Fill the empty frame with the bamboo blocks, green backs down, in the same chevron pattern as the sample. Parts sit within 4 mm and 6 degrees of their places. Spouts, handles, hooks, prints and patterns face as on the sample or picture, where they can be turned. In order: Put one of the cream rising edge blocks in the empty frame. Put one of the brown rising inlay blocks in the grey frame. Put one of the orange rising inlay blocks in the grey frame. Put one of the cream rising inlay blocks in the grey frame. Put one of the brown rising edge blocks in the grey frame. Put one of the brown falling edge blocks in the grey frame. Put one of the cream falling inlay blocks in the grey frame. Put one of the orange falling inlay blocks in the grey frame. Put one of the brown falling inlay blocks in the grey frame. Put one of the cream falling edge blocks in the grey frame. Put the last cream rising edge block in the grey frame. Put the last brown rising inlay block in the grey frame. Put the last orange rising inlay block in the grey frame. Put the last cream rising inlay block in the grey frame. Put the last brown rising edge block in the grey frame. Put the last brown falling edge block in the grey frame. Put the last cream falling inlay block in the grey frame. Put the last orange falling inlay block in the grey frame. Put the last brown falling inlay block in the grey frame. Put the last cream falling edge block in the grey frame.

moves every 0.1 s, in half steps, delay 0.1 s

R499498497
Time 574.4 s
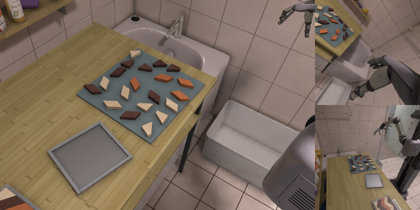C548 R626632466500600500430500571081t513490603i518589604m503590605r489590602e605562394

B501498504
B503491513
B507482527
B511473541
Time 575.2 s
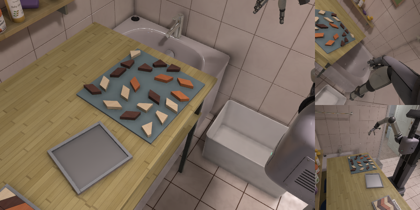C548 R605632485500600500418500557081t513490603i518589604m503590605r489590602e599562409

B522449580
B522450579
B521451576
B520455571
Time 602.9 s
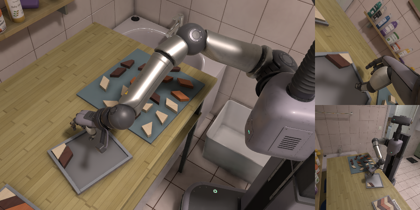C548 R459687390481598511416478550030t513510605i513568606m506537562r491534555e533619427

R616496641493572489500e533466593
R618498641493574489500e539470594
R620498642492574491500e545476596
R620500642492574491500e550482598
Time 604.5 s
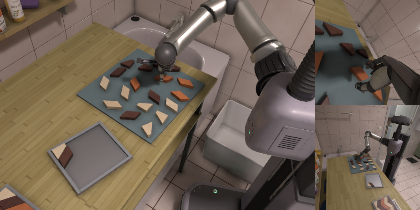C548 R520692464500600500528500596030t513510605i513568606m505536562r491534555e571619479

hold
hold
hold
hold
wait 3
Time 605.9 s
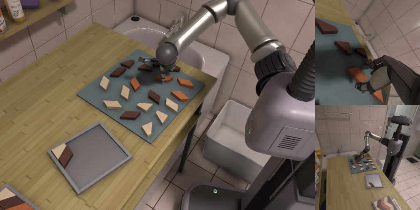C548 R521693465500600500529500596030t513510605i513568606m505536562r491534555e572619479

R493510502
R496516501
R498516499
R500514500
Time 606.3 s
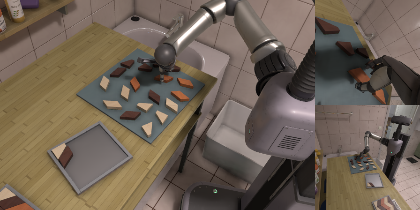C548 R520695465500600500529500596030t513510605i513568606m505536562r491534555e571620479

R501510498
R501504498
hold
hold
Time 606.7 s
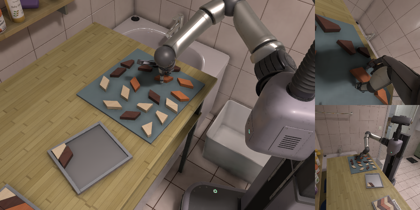C548 R520697466500600500529500596030t513510605i513568606m505536562r491534555e570620479

R501500498t500504500i500496500
R500502500t500505500
Rt500505500i500496500
Rt500504500i500494500
Rt500504500i500494500
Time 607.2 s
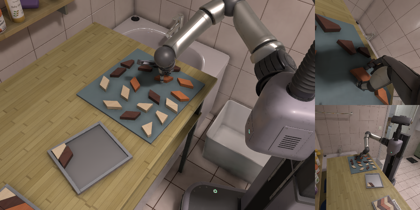C548 R520697466500600500529500596024t513514605i513564606m505536562r491534555e570620479

Rt500504500i500494500
Rt500505500i500493500
R501496498t500505500i500493500
R501488498t500501499i500497499
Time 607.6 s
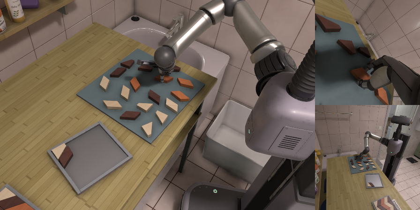C548 R520697466500600500529500596016t513518605i513557606m506536562r491534555e570620479

R501476496t500505499i500494498m500500499
R498464493500498500500t500510498i501490497m500500497r500500498
R492456485500496500500t501513497i502488497
R481454469503488499500i502489497m500500497r500500498e487482487
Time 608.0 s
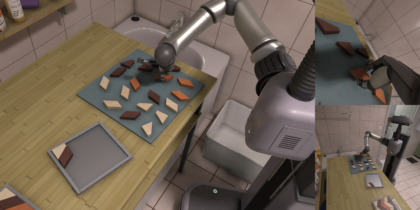C548 R520693465500600500529500596015t513519605i513556605m506537560r491534554e571619478

R468458450504480499500t501513497i501488497m500500497r500500498e471478478
R451468423507466498500r500500498e444476459
R435478401509456499500m500500497r500500498e422474441
R418488375511444499500e404474421
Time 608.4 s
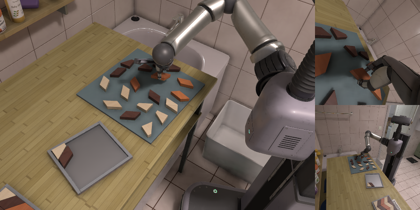C548 R515688458501600502518498598014t513519604i512556606m506537557r491534552e568616476

R408494357511438499500m500500497r500500498e395480403
R399498345512432502500e396488393
R399498339512430502500m500500498r500501498e405494385
R397500338511428504500e415500384
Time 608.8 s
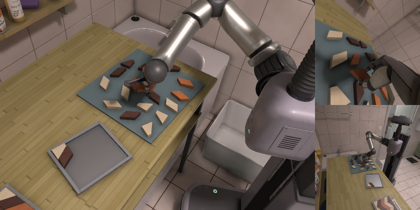C548 R501687438499600509486491599014t513519604i512556606m506537554r491534549e553613462

R397500337511428506500e427504382
R397500338510428507500m500501499r500501498e436512385
R399500339510428507500e446516386
R399498339510428509500e455520391
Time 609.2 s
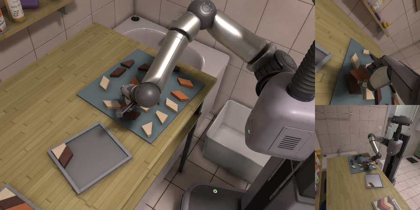C548 R485687414493599513451485586015t513519604i512556606m506537553r491535548e540613445

R398498341510428509500e463524393
R398498341509428511500e470530398
R399498343509428511500e477536402
R404498354506432513500e482540412
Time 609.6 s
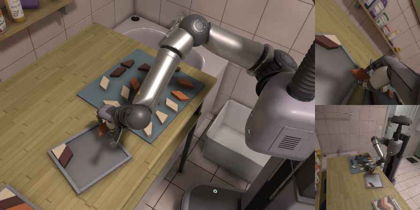C548 R469687390484598514424479562015t513519604i512556606m506538553r491536547e534616428

R414500369505438512500
R427508393503448511500
R442516414501460509500
R458522440502470507500
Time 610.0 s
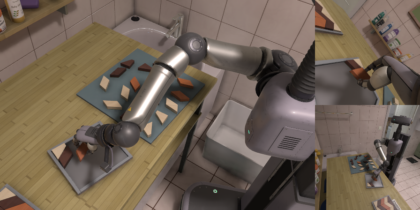C548 R456688370475596510410473534015t513519604i512556606m506538553r491536547e531623415

R471520461501480504500
R483514480
hold
hold
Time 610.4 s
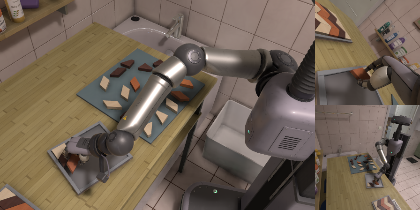C548 R451691363472596508407471524015t513519604i512556606m506538553r491536547e531628409

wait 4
R502498501
hold
hold
R500498500501500503500t499512497i502487496r500501500
R496500499503498503500
